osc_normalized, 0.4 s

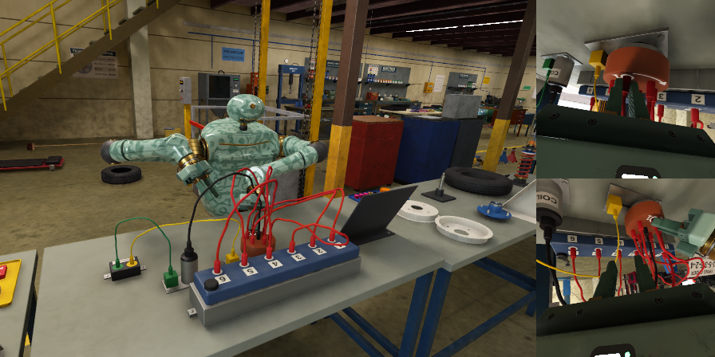R 500 -283 234, 58 40 -71, -58 82 -1, 28. L 536 -144 105, 62 -35 -70, 49 87 0, 11. Base. Camera 1447 -627 627, -82 48 -31, 49 87 6

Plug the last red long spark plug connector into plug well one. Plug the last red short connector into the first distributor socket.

[0.002, -0.001, -0.001, 0.000, 0.000, 0.000, 0.48, -0.009, 0.000, 0.067, -0.014, -0.027, -0.004, 1.00, 0.000, 0.000, 0.000]
